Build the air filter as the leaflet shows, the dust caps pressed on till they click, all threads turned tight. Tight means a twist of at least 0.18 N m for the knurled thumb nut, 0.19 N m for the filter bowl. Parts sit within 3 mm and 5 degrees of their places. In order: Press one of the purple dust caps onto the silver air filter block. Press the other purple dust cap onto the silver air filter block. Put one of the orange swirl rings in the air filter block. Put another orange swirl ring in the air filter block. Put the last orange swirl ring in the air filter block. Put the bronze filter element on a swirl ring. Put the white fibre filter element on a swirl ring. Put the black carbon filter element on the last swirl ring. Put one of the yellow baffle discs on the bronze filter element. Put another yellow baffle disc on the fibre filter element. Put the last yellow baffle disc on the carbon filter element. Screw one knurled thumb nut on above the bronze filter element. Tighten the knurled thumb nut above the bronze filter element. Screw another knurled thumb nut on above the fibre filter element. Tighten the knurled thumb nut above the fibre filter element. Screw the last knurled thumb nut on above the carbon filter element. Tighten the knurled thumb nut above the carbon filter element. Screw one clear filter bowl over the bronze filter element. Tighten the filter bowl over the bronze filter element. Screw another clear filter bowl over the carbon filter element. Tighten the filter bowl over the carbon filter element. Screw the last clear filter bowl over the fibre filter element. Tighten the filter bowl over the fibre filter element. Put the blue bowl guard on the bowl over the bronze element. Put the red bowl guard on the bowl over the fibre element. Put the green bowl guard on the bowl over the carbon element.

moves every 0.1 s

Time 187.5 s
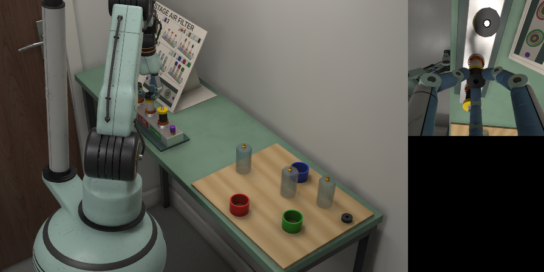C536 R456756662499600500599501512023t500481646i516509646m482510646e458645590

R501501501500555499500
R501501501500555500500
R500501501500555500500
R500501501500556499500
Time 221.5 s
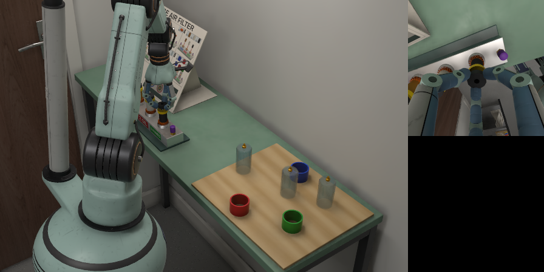C536 R468755646500600500472500404023t500482646i517511646m483510646e462638579

hold
R500502500
R500504500500503500500
R500503500500523500500
R500501500500544500500
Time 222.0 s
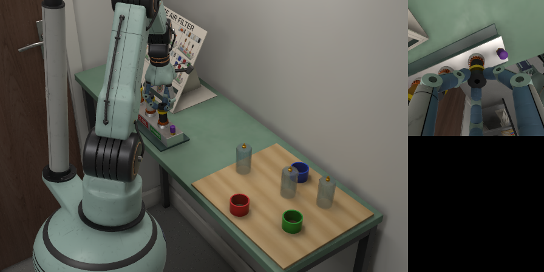C536 R468756646500600500466500406023t500482646i518511646m483510646e462638579

R500501500500554499500
R500501500500556499500
R500501500500556500500
R500501500500556500500t500511495i484494492
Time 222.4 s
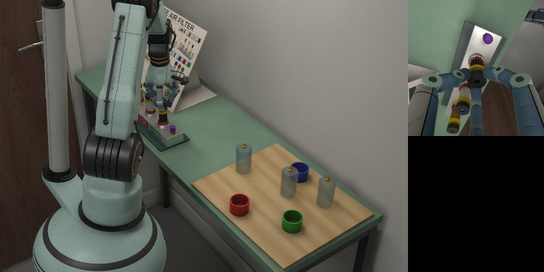C536 R468756646500600500410500457023t500482646i518510646m483510646e462638579

R500501500500556500500
R499501500500556499500
R499501501500556499500
R499501501500555500500
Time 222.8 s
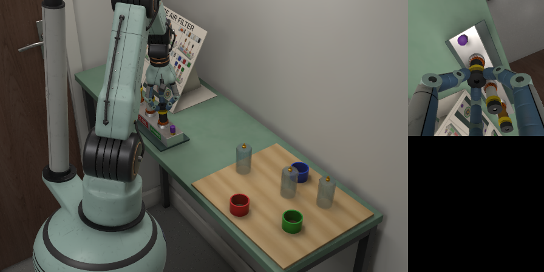C536 R468756645501600500412500548023t500482646i518510645m483510646e462638579

R499501501500556500500
R499501501500556500500
R499501501500556500500
R500501501500557500500
